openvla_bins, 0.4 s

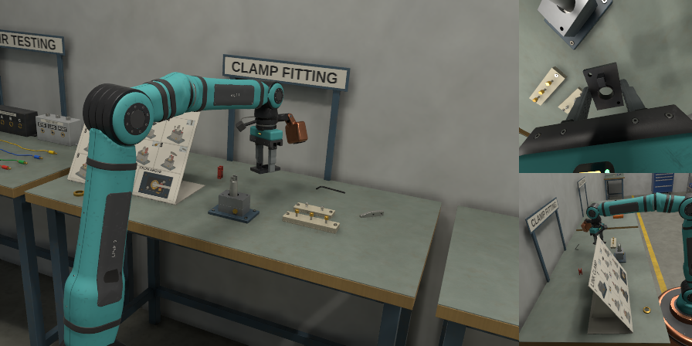R 19 -21 1568, -1 96 28, -58 -23 78, 52. Camera 1482, 5 -94 -34

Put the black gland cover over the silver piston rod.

118 124 112 129 72 106 97
